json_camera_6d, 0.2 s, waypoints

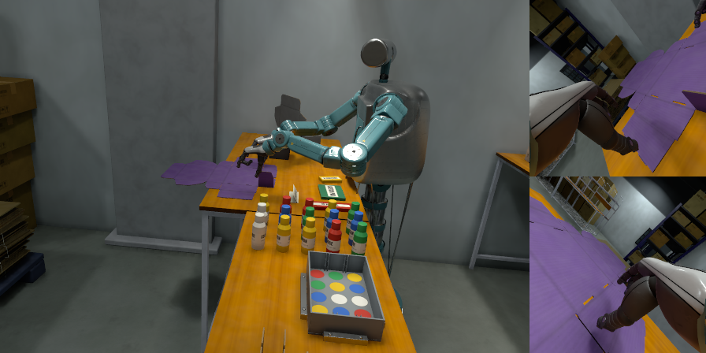R -45 -98 2030, -39 89 24, -90 -31 -31, 51, tips 15 2 125, 15 92 126, 6 44 74. L -70 -28 1646, -32 85 42, 85 45 -27, 50, tips 15 -3 125, 15 -91 125, 6 -43 74. Base. Camera 658, 6 -94 -34
{"right": {"position": [-0.045, -0.098, 2.030], "rotation": [0.204, 0.340, -0.918, -0.898, -0.308, -0.314], "gripper": 0.051, "thumb": [0.015, 0.002, 0.125], "index": [0.015, 0.092, 0.126], "middle": [0.006, 0.044, 0.074]}, "left": {"position": [-0.070, -0.028, 1.646], "rotation": [0.417, -0.269, 0.868, 0.851, 0.451, -0.269], "gripper": 0.050, "thumb": [0.015, -0.003, 0.125], "index": [0.015, -0.091, 0.125], "middle": [0.006, -0.043, 0.074]}, "base": [0.000, 0.000, 0.000]}

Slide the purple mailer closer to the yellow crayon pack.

{"right": {"position": [-0.036, -0.106, 2.053], "rotation": [0.191, 0.342, -0.920, -0.901, -0.311, -0.303], "gripper": 0.051, "thumb": [0.015, 0.002, 0.125], "index": [0.015, 0.091, 0.126], "middle": [0.006, 0.044, 0.074]}, "left": {"position": [-0.084, -0.022, 1.609], "rotation": [0.271, -0.302, 0.914, 0.892, 0.437, -0.120], "gripper": 0.049, "thumb": [0.015, -0.002, 0.125], "index": [0.015, -0.091, 0.125], "middle": [0.006, -0.044, 0.074]}, "base": [0.001, 0.000, 0.000]}
